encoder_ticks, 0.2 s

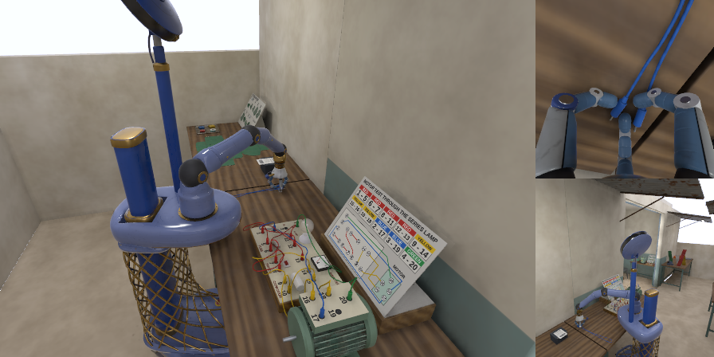R joints -55 75 6 53 -7 52 -42, 389 515 -1, 0 0 -100, -21 98 0, 26, tips 0 -20 132, 18 11 132, -18 11 132. Torso joints 585. Base. Camera 387 -1017 909, -4 88 -48, 100 5 1
1424,2897,2113,2656,1968,2643,1575,26,0,-20,132,18,11,132,-18,11,132,585,0,0,2048

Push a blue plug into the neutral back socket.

1424,2901,2112,2654,1968,2644,1575,16,0,-15,130,12,7,129,-12,7,129,585,0,0,2048
